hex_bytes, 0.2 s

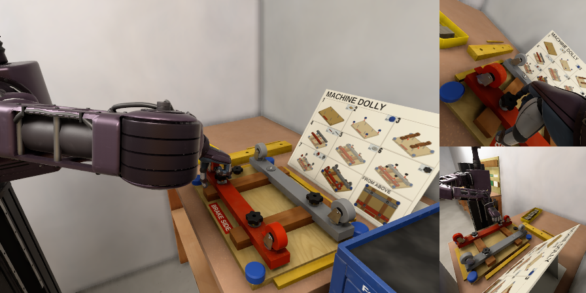R -31 360 589, 0 100 0, 87 0 50, 41, tips 12 4 104, 13 78 105, 6 37 62, -8 34 54, -18 34 48. Base. Camera 435, -3 41 91, 100 7 0

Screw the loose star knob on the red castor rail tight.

8886A98018008008008308008008007FC7ED80280080280D8008008007FD7FA812800800800
